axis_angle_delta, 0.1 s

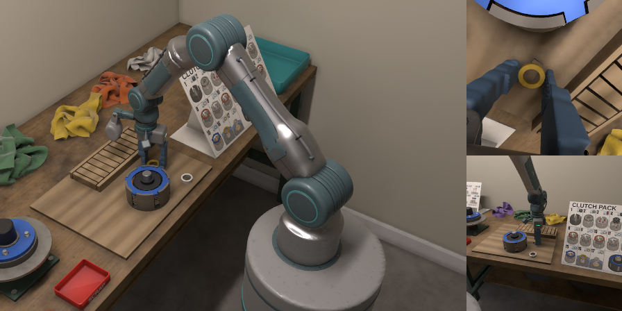R 617 61 26, 2 4 -100, 81 59 4, 40. Base. Camera -407 745 1108, 52 -55 -65, -69 -72 5

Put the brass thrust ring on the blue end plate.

position: -0.1 -0.1 2.3; rotation: 0.10 -0.99 -0.04 0.1; gripper: 3.1
